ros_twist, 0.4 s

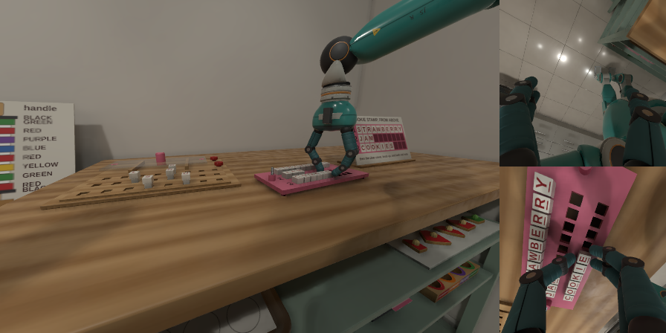R 296 -474 36, -3 1 -100, -100 -3 3, 20, tips 0 -19 145, 12 18 146, -12 18 147. L 289 332 258, 0 0 -100, 0 -100 0, 126, tips 0 75 145, 12 -74 147, -12 -74 147. Base. Head -46 14. Camera 163 -67 136, 68 -70 -24, -72 -70 0

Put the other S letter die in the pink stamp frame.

right_twist: {linear: {x: 0.068, y: 0.089, z: 0.077}, angular: {x: 0.00, y: 0.00, z: -0.02}}
right_gripper: {position: 0.024}
right_thumb: {thumb_x: 0.000, thumb_y: -0.005, thumb_z: 0.000}
right_index: {index_x: 0.000, index_y: 0.003, index_z: 0.000}
right_middle: {middle_x: 0.000, middle_y: 0.005, middle_z: -0.003}
left_twist: {linear: {x: 0.000, y: 0.000, z: 0.000}, angular: {x: 0.00, y: 0.00, z: 0.00}}
left_gripper: {position: 0.126}
left_thumb: {thumb_x: 0.000, thumb_y: 0.000, thumb_z: 0.000}
left_index: {index_x: 0.000, index_y: 0.000, index_z: 0.000}
left_middle: {middle_x: 0.000, middle_y: 0.000, middle_z: 0.000}
cmd_vel: {linear: {x: 0.000, y: 0.000}, angular: {z: 0.000}}
head: {pan: 0.00, tilt: 0.00}
